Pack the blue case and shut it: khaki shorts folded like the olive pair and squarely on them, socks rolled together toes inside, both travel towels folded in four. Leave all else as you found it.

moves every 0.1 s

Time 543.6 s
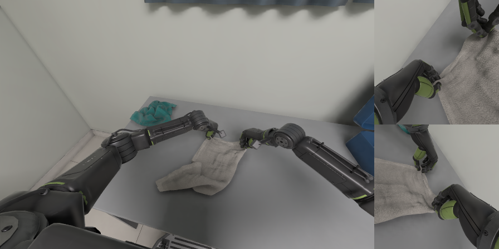C545 R565634348500600500466500594000t517551619i522557625m504556624r487552622l472554609e615588261 L527641370501600500438501421004t516458621i521439624m504438624r488439622l472437610e441594319 E513545

Lt500505502i500500501l500502500
Lt500505502i500499501r500502500l500502500
L498504499t500504502r500501500l500501500
Lt499506502i500498501m500499501r500498500l500498500
Lt499507502r500497500l500497500
Lr500497500l500497500
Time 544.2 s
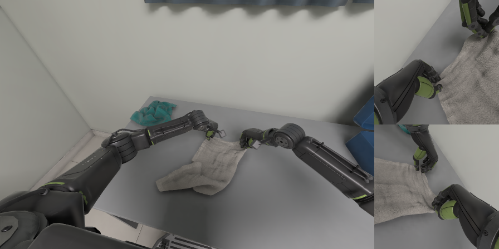C545 R565634348500600500466500594000t517551619i522557625m504556624r487552622l472554609e615588261 L527641371501600501438501421009t515463623i520440625m504438624r488439622l472437610e441594319 E513545

L497504498t500501501i500499501r500503500l500503500
Lt500495499i500501500m500500501
Lt501490497i500504499m500502500r500504500
L498503499l501502500
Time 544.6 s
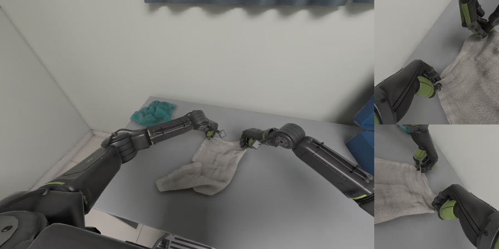C545 R565634348500600500466500594000t517551619i522557625m504556624r487552622l472554609e615588261 L527641370501600501438501421005t515460623i520440625m504439625r488442622l472440610e441594319 E513545

Lt501489496i500507498m500503499r500502500
L498503498t501488496i500507498m500503499
Lt502482492i500511496m500505498l500501500
L497504498t502480491i500512496m500506498r500501500
Lt502480490i499513495l500501500
L498503498
Lt502480490r500501500l500501500
hold
